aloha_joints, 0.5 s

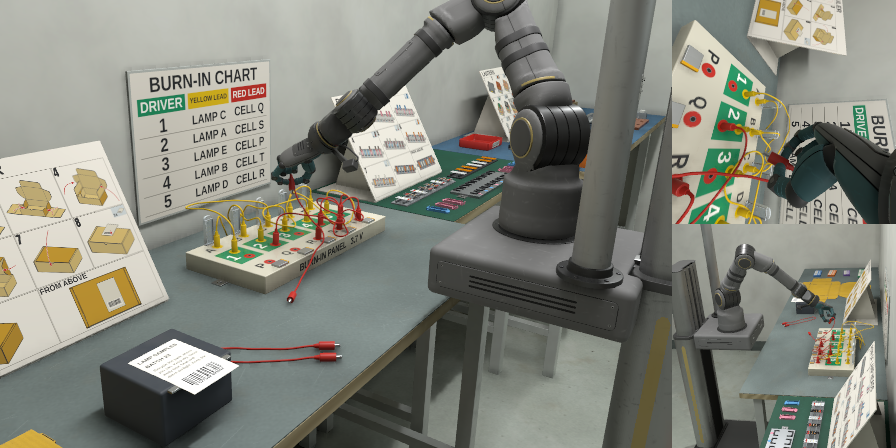R joints 41 32 54 121 54 -24 -118, 545 45 154, 38 -42 -82, 76 66 1, 0, tips 17 32 90, 17 52 91, 5 38 52. Torso joints 581. Base. Camera -213 1069 499, 51 -80 -32, -84 -54 2
[0.716, 0.561, 0.949, 2.112, 0.947, -0.424, -2.053, 0.00, 0.017, 0.032, 0.090, 0.017, 0.052, 0.091, 0.005, 0.038, 0.052, 0.581, 0.000, 0.000, 0.000]

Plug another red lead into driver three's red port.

[1.036, 0.870, 1.087, 2.110, 0.244, -0.340, -2.126, 0.00, 0.019, 0.044, 0.083, 0.018, 0.040, 0.085, 0.005, 0.038, 0.052, 0.582, 0.000, 0.000, 0.000]
